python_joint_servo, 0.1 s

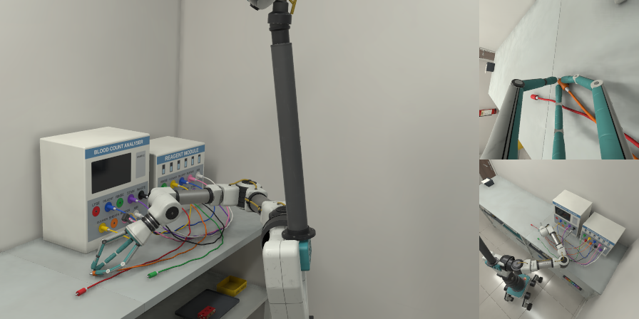R joints 91 68 -79 114 -102 43 13, 655 -138 922, 63 47 -61, -49 -36 -79, 10, tips 0 -11 199, 10 5 200, -10 5 200. Torso joints 223. Base. Camera -2 1280 1660, 15 -96 -23, -98 -17 6
arm.servo_j([1.589, 1.184, -1.378, 1.983, -1.779, 0.748, 0.227])
arm.gripper.move(0.010)
arm.move_thumb(0.000, -0.011, 0.199)
arm.move_index(0.010, 0.005, 0.200)
arm.move_middle(-0.010, 0.005, 0.200)
torso.move(0.223)
base.move(0.000, 0.000, 0.000)

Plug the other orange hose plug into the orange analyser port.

arm.servo_j([1.591, 1.170, -1.376, 1.970, -1.802, 0.756, 0.255])
arm.move_thumb(0.000, -0.012, 0.199)
arm.move_index(0.010, 0.007, 0.200)
arm.move_middle(-0.009, 0.007, 0.200)
